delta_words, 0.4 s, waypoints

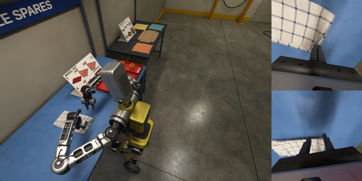R -405 937 633, -4 98 -22, 99 2 -11, 40. L -429 961 470, 2 99 12, 98 1 -18, 2. Base. Camera 1005, 0 74 68, 100 0 0

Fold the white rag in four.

R right 0 L left 1 down 19 near 6 tipnear 6 cw 2 tipleft 1 open 3 B500500500
